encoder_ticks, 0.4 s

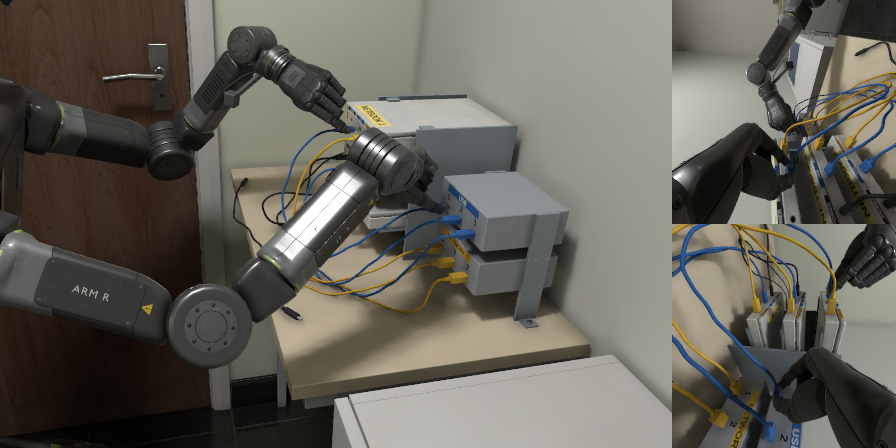R joints 76 13 -29 69 59 -64 -78, 749 -76 156, 76 4 -65, 2 100 9, 3, tips 13 34 125, 16 59 127, 6 45 64, -10 42 56, -22 41 51. L joints 72 22 -21 96 64 -77 -62, 646 110 233, 76 -12 -64, 1 98 -18, 3, tips 12 -33 125, 15 -59 127, 7 -45 64, -10 -43 56, -22 -42 51. Torso joints 164. Base. Camera 330 -893 576, 27 85 -46, 96 -28 4
2916,2201,1717,2832,2719,1322,1163,3,13,34,125,16,59,127,6,45,64,-10,42,56,-22,41,51,2868,2302,1812,3139,2774,1169,1338,3,12,-33,125,15,-59,127,7,-45,64,-10,-43,56,-22,-42,51,164,0,0,2048

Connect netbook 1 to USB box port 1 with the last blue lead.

2927,2194,1719,2796,2727,1330,1140,0,16,50,120,18,43,122,6,45,62,-10,43,56,-21,41,51,2876,2297,1811,3117,2778,1171,1330,0,14,-46,121,17,-46,123,7,-45,64,-10,-43,56,-22,-42,51,164,0,0,2048
